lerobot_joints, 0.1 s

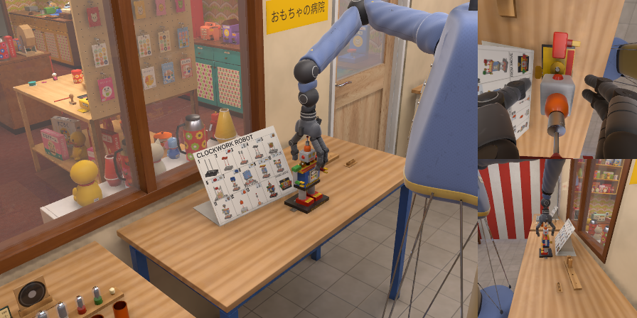R joints 100 45 -120 126 -67 -8 5, 580 -235 197, 0 0 -100, -95 31 -1, 99, tips 0 -61 177, 15 60 178, -15 61 179. Torso joints 886. Base. Camera 20 1373 1000, 43 -80 -42, -89 -46 -5
{"j1.pos": 99.6, "j2.pos": 45.5, "j3.pos": -120.1, "j4.pos": 125.6, "j5.pos": -67.3, "j6.pos": -8.1, "j7.pos": 4.7, "grip.pos": 65, "thumb_x.pos": 0.0, "thumb_y.pos": -61.4, "thumb_z.pos": 176.9, "index_x.pos": 15.2, "index_y.pos": 60.1, "index_z.pos": 178.3, "middle_x.pos": -15.2, "middle_y.pos": 60.6, "middle_z.pos": 178.5, "t1.pos": 886.3, "forward.pos": 0.0, "left.pos": 0.0, "turn_left.pos": 0.0}

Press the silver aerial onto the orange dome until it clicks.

{"j1.pos": 99.0, "j2.pos": 45.4, "j3.pos": -120.2, "j4.pos": 125.3, "j5.pos": -67.0, "j6.pos": -8.5, "j7.pos": 4.4, "grip.pos": 65, "thumb_x.pos": 0.0, "thumb_y.pos": -60.8, "thumb_z.pos": 176.6, "index_x.pos": 15.2, "index_y.pos": 60.4, "index_z.pos": 178.3, "middle_x.pos": -15.2, "middle_y.pos": 60.6, "middle_z.pos": 178.6, "t1.pos": 886.3, "forward.pos": 0.1, "left.pos": 0.0, "turn_left.pos": 0.0}
